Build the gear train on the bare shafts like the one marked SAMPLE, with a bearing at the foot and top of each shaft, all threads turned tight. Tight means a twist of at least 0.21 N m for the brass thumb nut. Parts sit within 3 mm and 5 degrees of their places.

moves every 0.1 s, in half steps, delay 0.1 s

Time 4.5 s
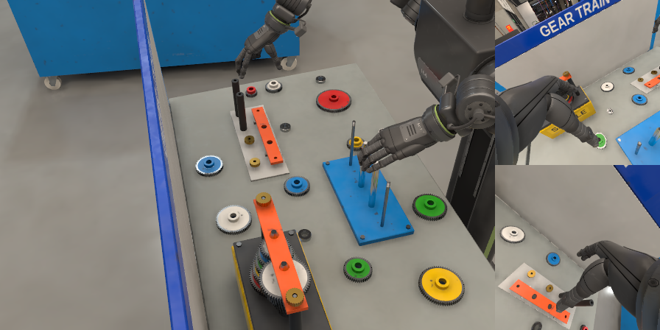C543 R496688535500600500402500478081t513489603i520589604m505590605r492534555l482532550e547639611 L556672436487594532599509514081t513510603i518411604m503410605r489410602l476412586e652660405

L475512606511550513500e416564478
Re500500500 L476506620505554513500e403544482
Re500500500 L481500629497556512500e397522488
L487496631489558511500e396498496
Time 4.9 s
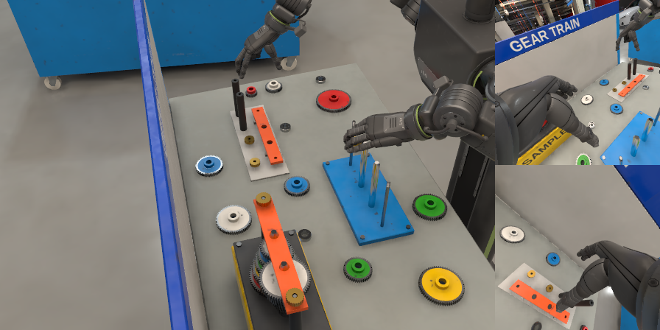C543 R496688535500600500402500478081t513489603i520589604m505590605r492534555l482532550e547639611 L552675452490590543598516488081t513510603i518411604m503410605r489410602l476412586e640672401

L497498628481556510500e399474502
L504500619477552510500e409454509
L512504606471546507500e418442514
L515506590469542507500e432430519
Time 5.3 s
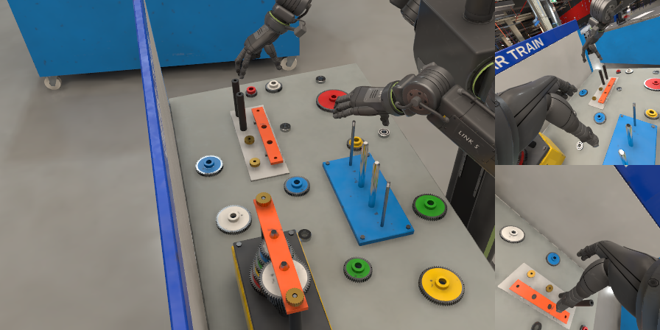C543 R496688535500600500402500478081t513489603i520589604m505590605r492534555l482532550e547639611 L550675472498593536588519456081t513510603i518411604m503410605r489410602l476412586e623670401

L517510574467536505500e444426523
L516512558467530505500e457424526
L516514542467524505500e469430525
L515514530472518503500e480438524
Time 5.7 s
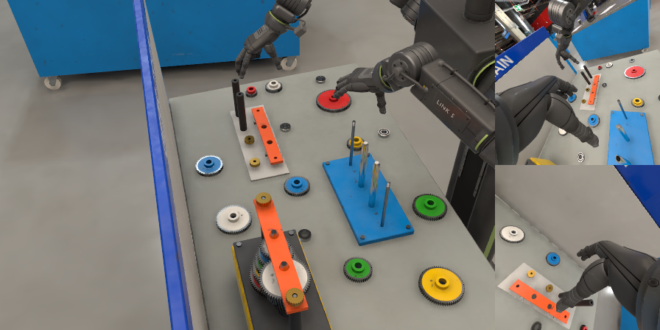C543 R496688535500600500402500478081t513489603i520589604m505590605r492534555l482532550e547639611 L553677485501598519575511435081t513510603i518411604m503410605r489410602l476412586e613658404

L512512519476514504500e488446521
L511508513482510502500e494456518
L507506507486506503500e497468514
hold
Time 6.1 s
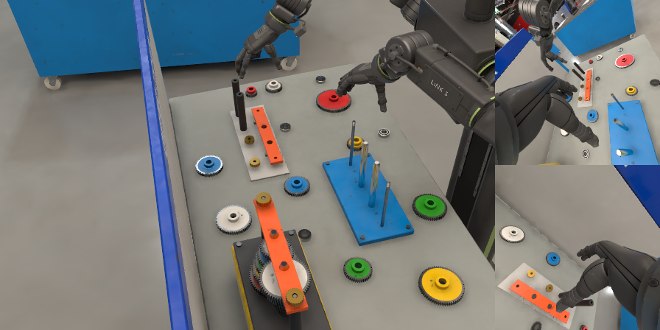C543 R496688535500600500402500478081t513489603i520589604m505590605r492534555l482532550e547639611 L555679489500600504569503427081t513510603i518411604m503410605r489410602l476412586e611648408

hold
hold
hold
hold
hold
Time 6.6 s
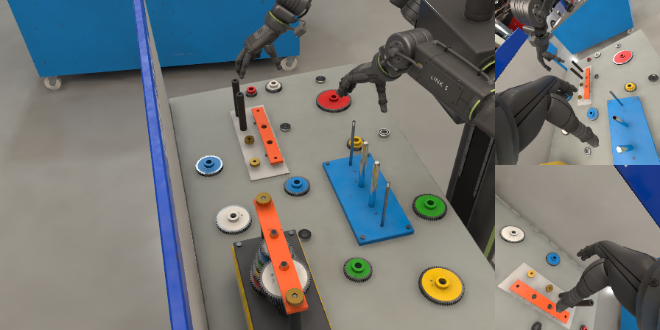C543 R496688535500600500402500478081t513489603i520589604m505590605r492534555l482532550e547639611 L555680489500600500568500426081t513510603i518411604m503410605r489410602l476412586e610646409

L504498502
hold
L504498502
L504498502
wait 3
Lr500501500
Li501500500r500515501l500505502
Li502500500m501500500r500540492l502528506
Lm502500500r502552467l506550491
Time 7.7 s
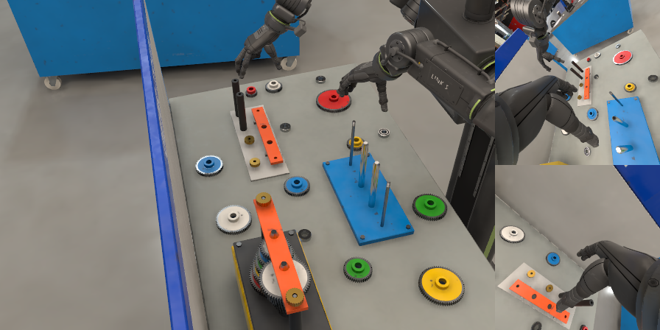C543 R496688535500600500402500478081t513489603i520589604m505590605r492534555l482532550e547639611 L555680489500600500568500426081t513510603i518411604m503410605r489414603l476414587e611646409

Lr502537454l506547467
Ll502525462
Ll501505476
Ll501499490
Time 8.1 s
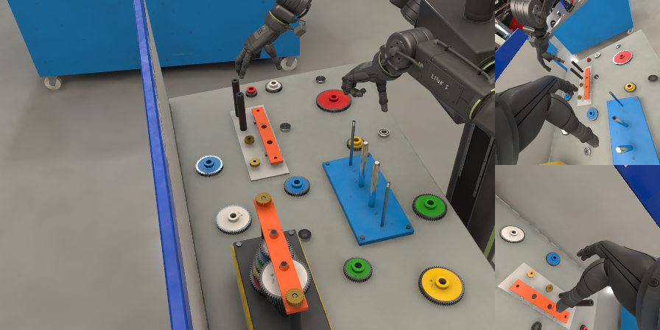C543 R496688535500600500402500478081t513489603i520589604m505590605r492534555l482532550e547639611 L555680489500600500568500426081t513510603i520411604m505411605r491466560l482469560e611646409

Lr500500498
Re490522503
Re479546508
Re471564507
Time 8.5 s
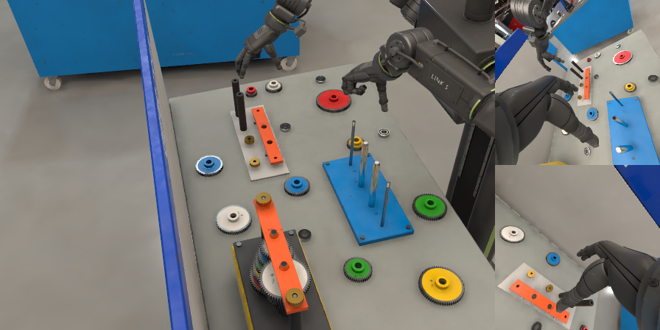C543 R496688535500600500402500478081t513489603i520589604m505590605r492534555l482532550e547640611 L555680489500600500568500426081t513511603i520411604m505411605r491466555l482468551e611646409

Re471570507
R503502506t500503501i500495501m500497500e475570508 L500500498t500497501i500505501m500503500
R512514521500498500500t500508501i500489501m500492500e490560523 L492500483500496500500t500492501i500511501m500508500
R524528543500492500500t500512501i500486501m500488500 L477502464500492500500t500488501i500514501m500512500
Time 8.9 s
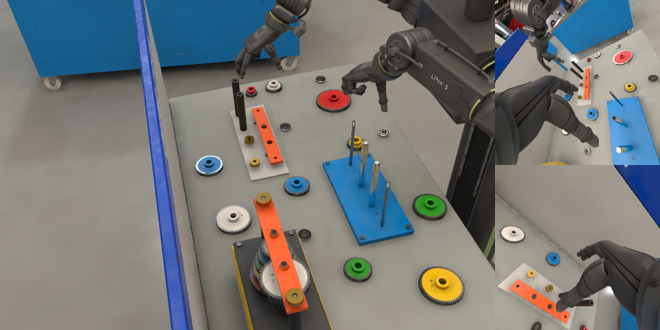C543 R496688535500600500402500478081t513490603i520587605m505589605r492534555l482532550e542650613 L555680489500600500568500426081t513510603i520413605m505411605r491466555l482468550e611646409

R540546568500488500500t500512500i500488500m500488500 L460504438500486500500t500488500i500512500m500512500
R551560589500484500500t500511500i500489500m500488500 L446504416498482500500t500489500i500511500m500512500
R560570602500482500500t500511500i500496500m500489500 L437506403498480500500t500489500i500504500m500511500
R562574607500480500500t500507500i500496500m500495500 L432506397498478500500t500493500i500504500m500505500
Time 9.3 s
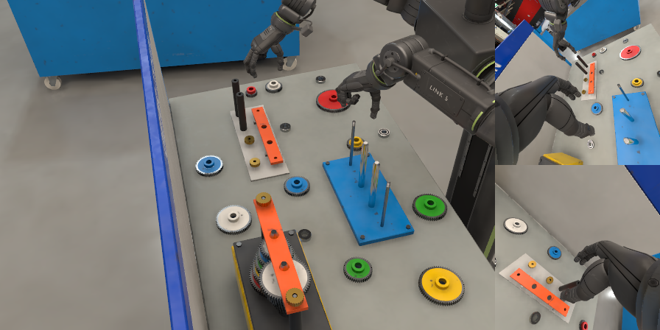C543 R501694544500600500404500472056t513504604i520571606m505574605r492534555l482532550e546659624 L549680480500600501572500431056t513496604i520429606m505426605r491466555l482468550e613650407

R564576609500480498500t500501500i500499500m500499500 L432506395498478500500t500499500i500501500m500501500e507518493
R562576609500480498500t501514498i500492499m500494499r500500499l501501499 L434506397498478500500t501486498i500508499m500506499r500500499l500499499e500512496
R564576607500480498500t500501500i500499500m500498500r500501500l501500500 L444506412498482502500t500499500i500501500m500502500r501500500e498508498
R564576607500482500500t500512498i500494499m500493499r500500499l501500499 L455504429498486502500t500488498i500506499m500507499e494506499
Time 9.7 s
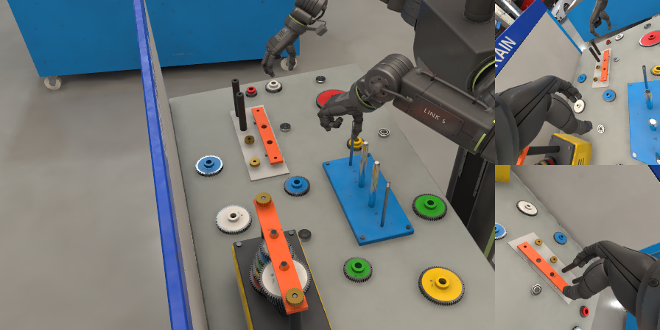C543 R511707562500600500408500462042t513513604i520566605m505568605r492534555l482533550e562668642 L538681463501600500580500440042t513487604i520434605m505432605r491466555l482467550e614654405

R564574607500482500500t499495500i500502500m500501500r500500501l500500501 L470504453498490502500t499505500i500498500m500499500r500500501e496504500
R564576609500482498500 L483502470l500500501
R562574607500480498500t500493501 Lt500507501
R560572602502482500500
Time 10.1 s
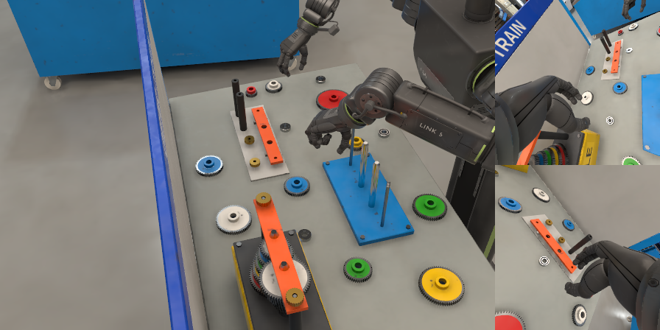C543 R521720580500600500412499452037t512515604i520565605m505565605r492534556l482533550e585676654 L531682454500600500584500446037t512485604i520435605m505435605r492466555l482467550e614654405

R546554579502486500500
R531536553502490500500
R519522534
R514516525500496500500e528508499
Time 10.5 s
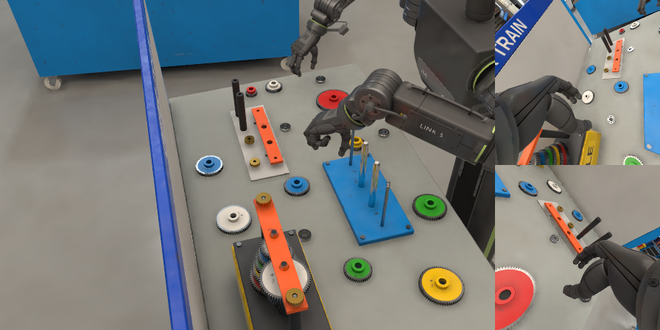C543 R529730594500600500417500444042t513512604i520566605m505566605r492534556l482533551e604678657 L531682453500600500584500446042t513488604i520434605m505434605r492466556l482467550e614655405

R514514521500496500500e526504501
R516514526e520468500 Le500500500
R516514524e504424498 Le500500500
R516514524500498500500e491390493 L502498500
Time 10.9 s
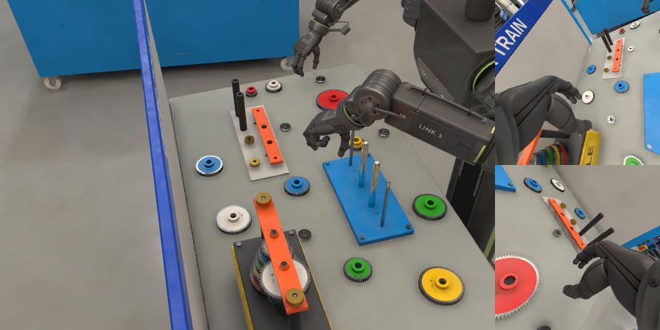C543 R531733598500600500418500442042t513512605i520566605m505566605r492534556l482533551e609678657 L531682453500600499584500446042t513488605i520434605m505434605r492466556l482467550e613655405

R514514523e475372484
R512514519500494500500e457362472
R516516524e434348451
R516520522500492500500e408344431
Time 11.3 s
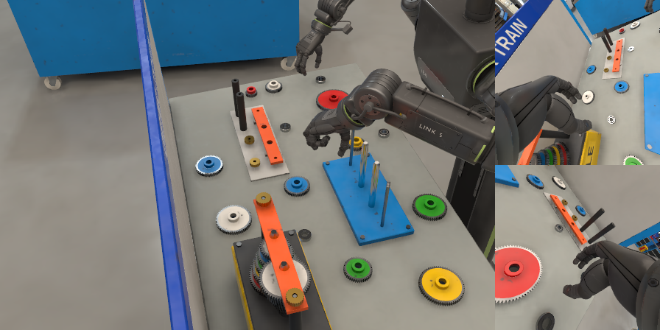C543 R533735603499600500419499442042t513512605i520566605m505566605r492534556l482533551e607658655 L531682453500600499584500446042t513488605i520434605m505434605r492466556l482467550e613654405

R518522522500492498500e391362419
R518524522500492498500e397400424
R520524522500492498500e421442442
R522524526500492500500e451474467
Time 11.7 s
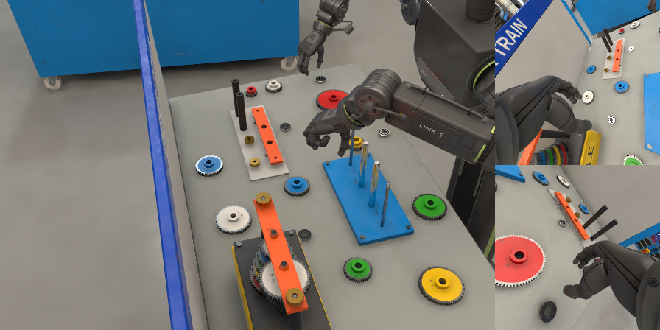C543 R535738607500600500421500439042t513512605i520566605m505566605r492534556l482533551e592635644 L531682453500600499584500446042t513488605i520434605m505434605r492466556l482467550e613654405

R523524532500492500500e473494487
R528530543500492500500e488508503
R531534551500492500500e497520512
R528530545500492500500e503520514
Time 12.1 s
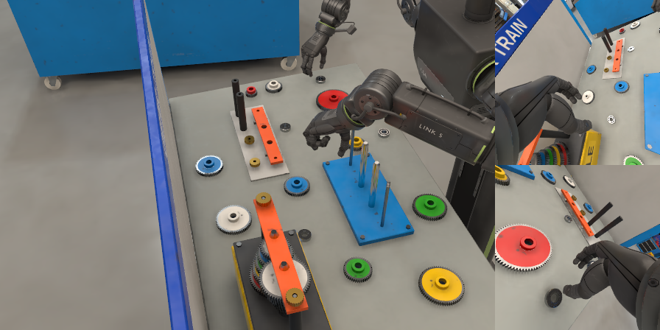C543 R539742612500600500424500435042t513512605i520566605m505566605r492534556l482533551e585632640 L531682453500600499584500446042t513488605i520434605m505434605r492466556l482467550e614654405

R521522530e503516512
R513512515e503510508
Re502504504
hold
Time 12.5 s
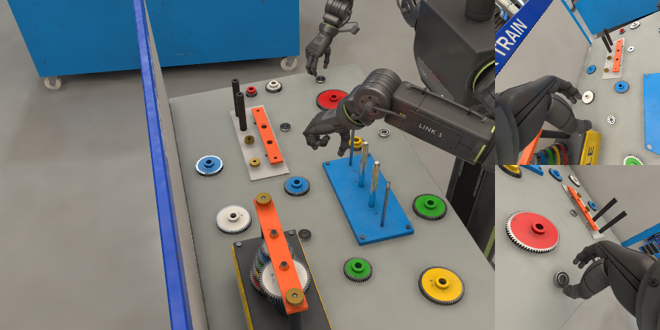C543 R542747618500600500426500433042t513512605i520566605m505566605r492534556l482533551e586635642 L531682453500600499584500446042t513488605i520434605m505434605r492466556l482467550e613654405

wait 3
R502498500
hold
R504498500
hold
hold
R502498500
hold
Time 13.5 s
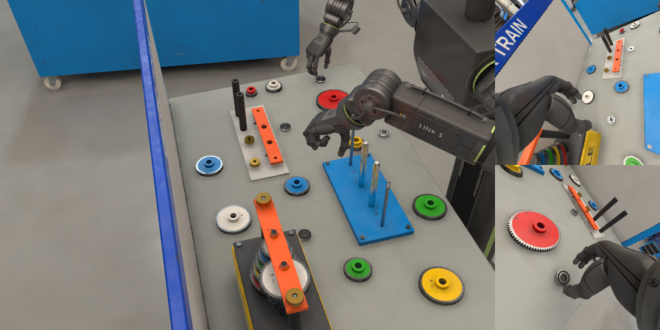C543 R543747618500600500426500433042t513512605i520566605m505566605r492534556l482533551e586635642 L531682453500600499584500446042t513488605i520434605m505434605r492466556l482467550e613654405

R502502500
R502518498e508526519
R504536498e517548534
R504544498e522560540
R504542498e519560534
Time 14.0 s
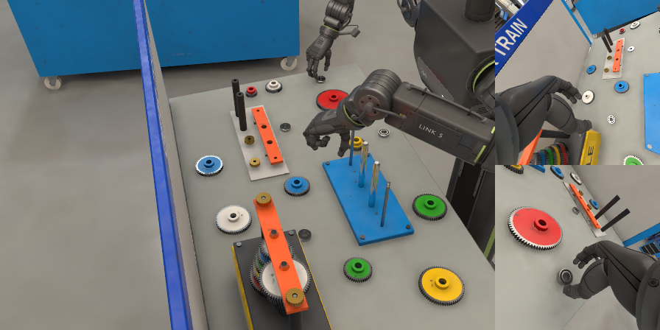C543 R543750618500600500426500433042t513512605i520566605m505566605r492534556l482533551e587638644 L531682453500600500584500446042t513488605i520434605m505434605r492466556l482467550e613654405

R502532498e516546526
R502520498e509532515
R502510498e507518509
Re504508504
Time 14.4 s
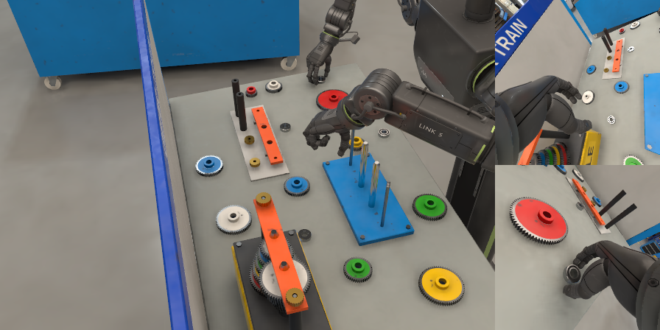C543 R543755618500600500426500432042t513512604i520566605m505566605r492534556l482533551e590646649 L531682453500600499584500446042t513488605i520434605m505434605r492466556l482467550e613654405

hold
Ri501501500
hold
Rt500501500
hold
Ri500501501
Rt501503500i500499501m500499501e486496495
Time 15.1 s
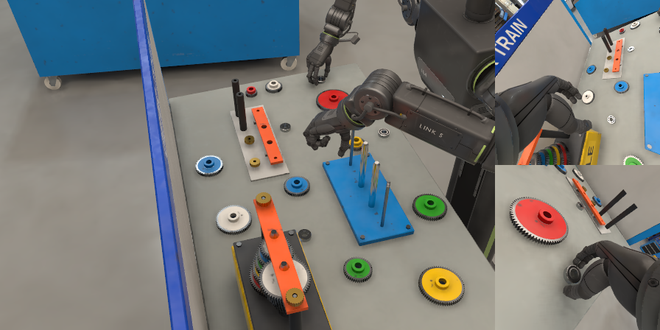C543 R543755618500600500426500433042t512511604i520566605m505566605r492534556l482533551e591647650 L531682453500600500584500446042t513488605i520434605m505434605r492466556l482467550e613654405

Rt500508500i500493500m500493500
R500502500500498500500t500512500i500488500m500488500
Rt500511500i500488500m500489500
Rt501507499i499496499m500498499r500500499l500500499
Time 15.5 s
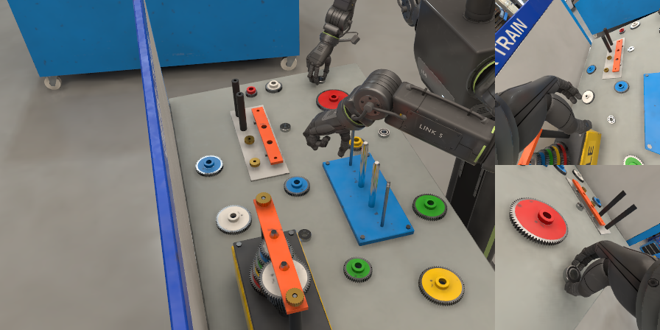C543 R543755618499600500427500432028t512518605i520560606m505558605r492534556l482533551e589646649 L531682453500600500584500446042t513488605i520434605m505434605r492466556l482467550e613654405

Rt501515496i499494498m500496498r500500497l500500498
Rt502522493i498491497m499492496l501500498
R502500502t502520494l501500498
R502498500t502520494i499488497m500490496r500500498l501500498
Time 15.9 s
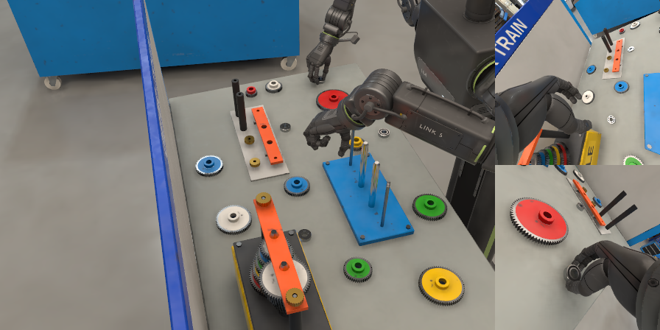C543 R543755618500600500427500432025t512521604i520560605m505558605r492534553l482533549e588645648 L531682453500600499584500446042t513488605i520434605m505434605r492466556l482467550e613654405

R499484494r500500498
R498468484t502518495m500491497r500500498l500500498
R490448455t501514496i498491498m499493498r500500498l500500498
R486438422r500500498
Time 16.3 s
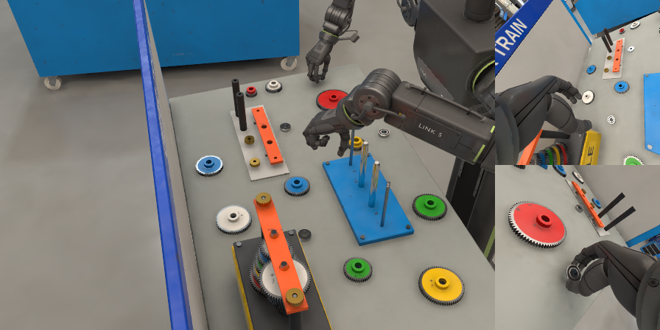C543 R542753616500600500427500432025t512520604i521559605m505558605r492534551l482533546e588644648 L531682453500600499584499446042t513488605i520434605m505434605r492466556l482467550e613654405

R480432398r500500498l500501498
R477428385t502516496m500493498r500501498
R478426381t502518495i499490497m500492497l500501498e514536519
R476426381t502520494i499489497m500491497r500501499e494548520
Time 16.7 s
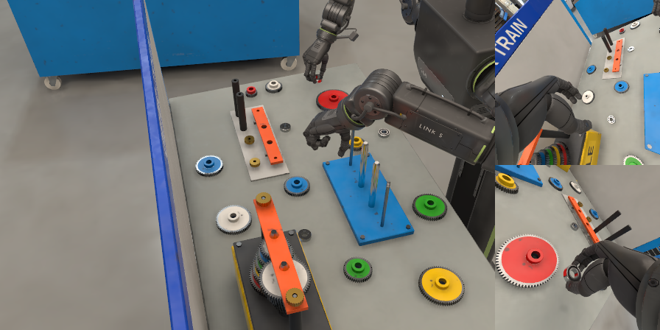C543 R538741600500600500427500432026t512520604i520559605m505557605r492534549l482534544e593643648 L531682453500600499584500446042t513488605i520434605m505434605r492466556l482467550e613654405

R476426381t502521494r500501499l500501499e476566520
R474428381
R477432389
R479438404
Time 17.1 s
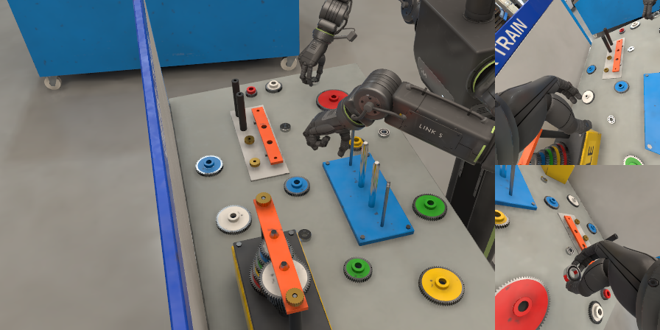C543 R534730580500600501427501432025t512520604i520559605m505557605r492535548l482535543e591653652 L531682453500600499584500446042t513488605i520434605m505434605r492466556l482467550e613654405

R482442414498502500500r499501499e424750476
R485442408e394732433
R489440388e361648404
R496442373e347540401
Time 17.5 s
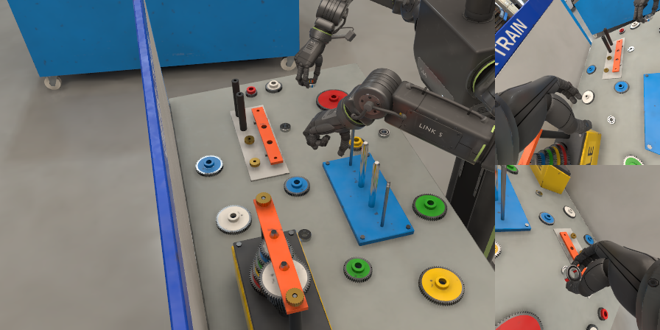C543 R530720565501600499426500433025t512520604i520559605m505557605r491536547l482535543e579689650 L531682453500600499584500446042t513488605i520434605m505434605r492466556l482467550e613654405

R503444370e353458405
R513450373e369414405
R523458374e383400398
R533466373e397396385
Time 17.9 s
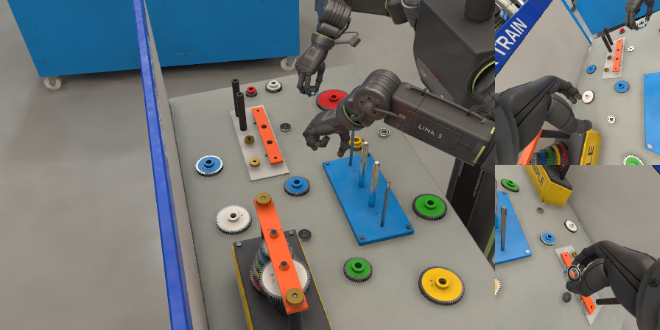C543 R531712543501600500427501432025t512520604i520559605m505557605r491536547l482535543e554691634 L531682453500600499584500446042t513488605i520434605m505434605r492466556l482467550e613654405

R543476372e412400375 Le498496502
R551484370e427402366
R559490371e444402356
R567496374e461402349
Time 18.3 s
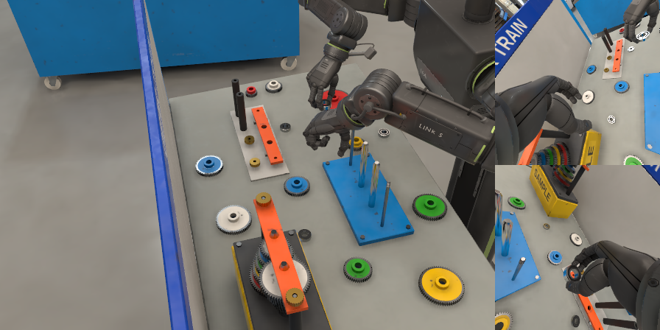C543 R537708521500600501427501432025t512520604i520559605m505557605r491536547l482535543e538674613 L531682453500600499584500446042t513488605i520434605m505434605r492466556l482467550e614654405

R570500376e479400345
R570502376e499396343
R570502376e520396341
R570502378e539398345
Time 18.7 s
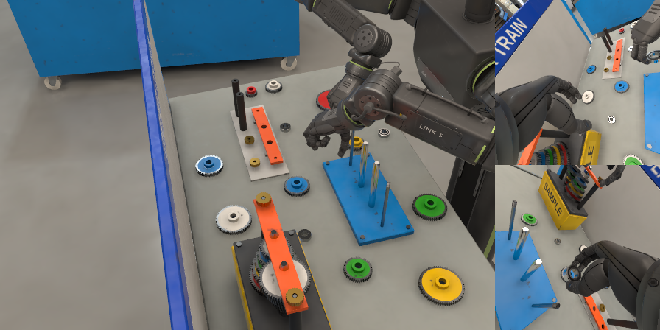C543 R548708500500600501427501432025t512520604i520559605m505557605r491536547l482535543e533657588 L531682453500600499584500446042t513488605i520434605m505434605r492466556l482467550e614654405

R570502380e551416350
R563502396e547450374
R550502417e529490406
R536500445e512518439
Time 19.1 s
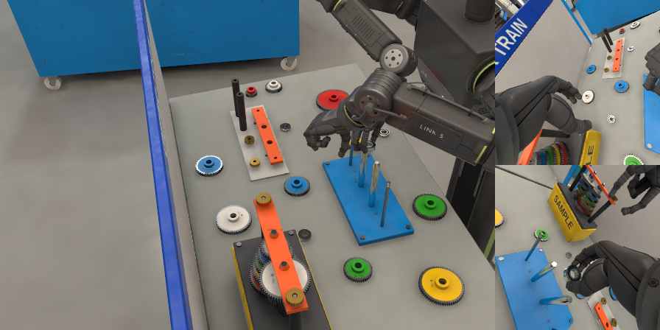C543 R559709481499600502426500432025t512520604i520559605m505557605r491536547l482535543e540642563 L531682453500600500584500446042t513488605i520434605m505434605r492466556l482467550e614654405

R521498468e499528466
R512498485t502516496i499491498m500493498e496524481
Rt502515496i499492498m500494498
R504498498
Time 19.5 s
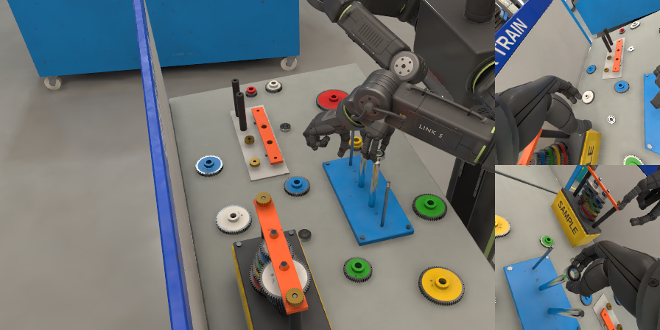C543 R562709475500600501427500432025t512520604i520559605m505557605r491536547l482535543e541645555 L531682453500600500584500446042t513488605i520434605m505434605r492466556l482467550e614654405

hold
hold
hold
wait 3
R502498504
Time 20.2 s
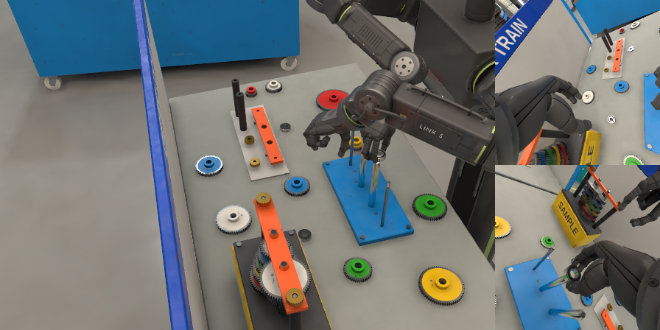C543 R562709475500600500427500432025t512520604i520559605m505557605r491536547l482535543e541646554 L531682453500600500584500446042t513488605i520434605m505434605r492466556l482467550e614654405

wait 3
R502512504
R501522506
R501528506
R501526506
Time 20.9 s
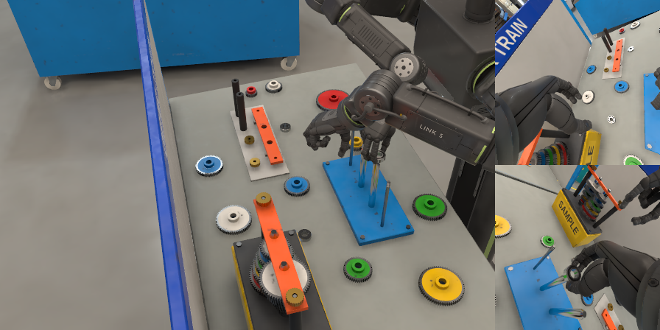C543 R562710475500600500427500432025t512520604i520559605m505557605r491536547l482535543e541647554 L531682453500600500584500446042t513488605i520434605m505434605r492466556l482467550e614654405

R502524504
R502520502
R502514502
hold
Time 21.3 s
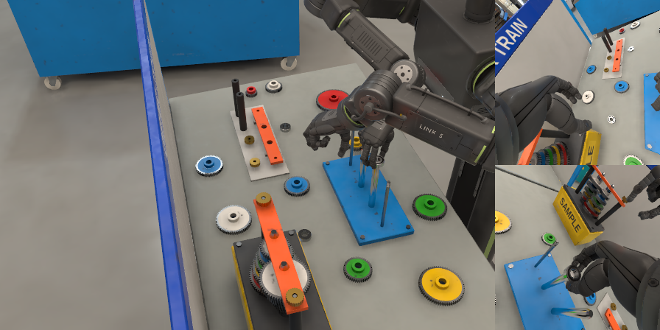C543 R562715475500600500427500432025t512520604i520559605m505557605r491536547l482535543e540649553 L531682453500600500584500446042t513488605i520434605m505434605r492466556l482467550e614654405

hold
Rt503517495i498491498m500492497
Rt503519495i498489498
Rt503521494m500491497
Rt501511498i500494499m500495499
R502500502500502500500t500499500i501500500m500500501
R502496502i500501500m500501500
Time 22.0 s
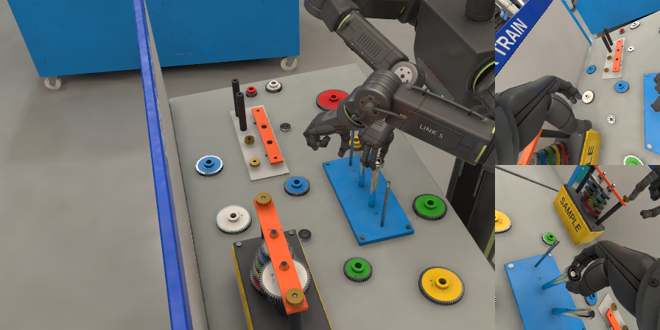C543 R562715475500600500427500432026t512520604i520559606m505557605r491536547l482535543e540649553 L531682453500600500584500446042t513488605i520434605m505434605r492466556l482467550e614654405

R502494502t500499500i500502500m500502500
R502488502t500498500i500502500m500502500
R502482502t500498500i500503500m500503500
R502478502500500498500t500497500i500502500
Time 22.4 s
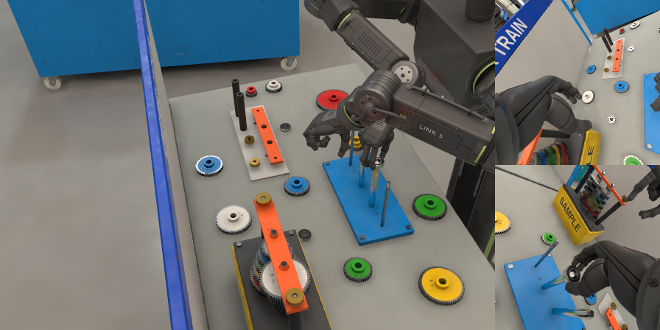C543 R562714475500600500426500433031t512517604i520562606m505560605r491536547l482535543e540649553 L531682453500600500584500446042t513488605i520434605m505434605r492466556l482467550e614654405

R500480502m500503500r500499502l500499502
R500486502t501499500r500499503l501498503
Rr501497504l501498504
R502496502502500500500r500499505l500499503
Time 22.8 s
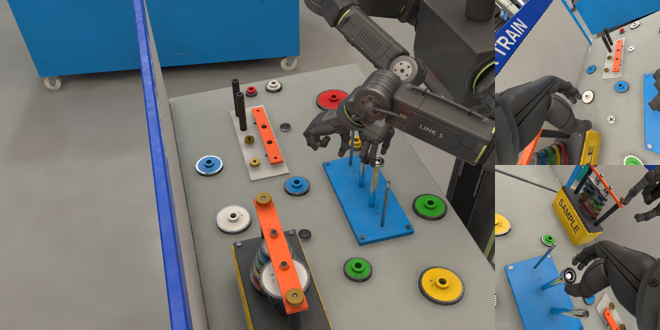C543 R562711475501600500426501433035t512515604i520563606m505563605r491535549l482533545e540647554 L531682453500600500584500446042t513488605i520434605m505434605r492466556l482467550e614654405

Rl500500502
Rr500501503
Rr500500502l501500501
Rt500503500i500496500m500497500r500500502l501500502
Rt500505500i500494500m500495500
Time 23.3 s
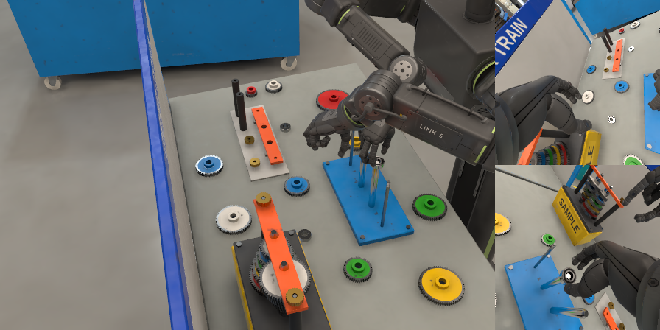C543 R562711475501600501426502433035t512515604i520563606m505563605r492534554l482533548e541647554 L531682453500600500584500446042t513488605i520434605m505434605r492466556l482467550e614654405

Ri500494500m500495500
Rt500504500i500494500m500495500l500500501
Rt500504500m500495500
Rt500504500
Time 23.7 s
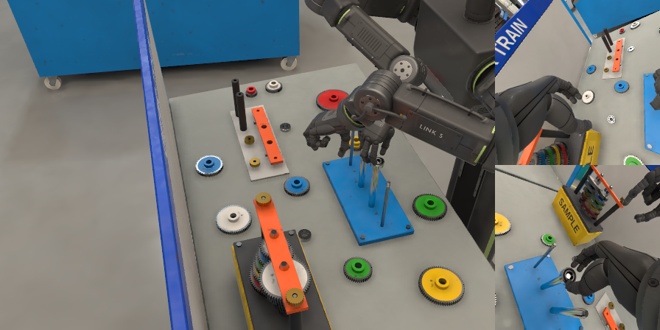C543 R562711475501600501426502433024t513520604i520556606m505558605r492534556l482533550e541647554 L531682453500600500584500446042t513488605i520434605m505434605r492466556l482467550e614654405

Rt500504499i499497499m500497499
Rt501516495i498491497m500492497r500500498l500500498
Rt500502499i500498499m500498499r500500499l501500500
Rt501510497i500496498m500495498r500500499l500500499
